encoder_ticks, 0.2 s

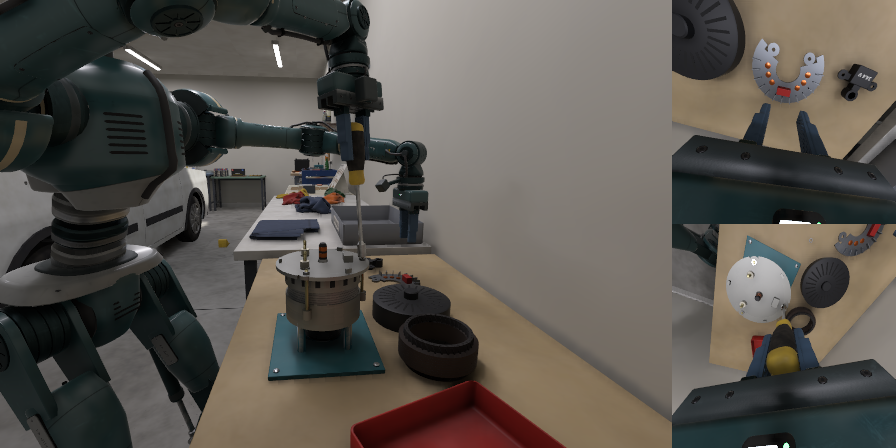R joints 109 0 -90 68 -79 99 -78, 488 46 336, 10 -7 -99, 55 83 0, 29. L joints 86 43 -95 64 -89 82 -132, 574 338 133, 0 0 -100, -46 89 0, 38. Torso joints 403. Base. Camera 595 -518 327, -24 95 -19, 97 24 0
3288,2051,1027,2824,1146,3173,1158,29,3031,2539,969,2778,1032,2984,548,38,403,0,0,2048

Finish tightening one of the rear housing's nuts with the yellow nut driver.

3293,2044,1022,2839,1139,3172,1177,0,3031,2538,968,2777,1032,2984,548,38,403,0,0,2048
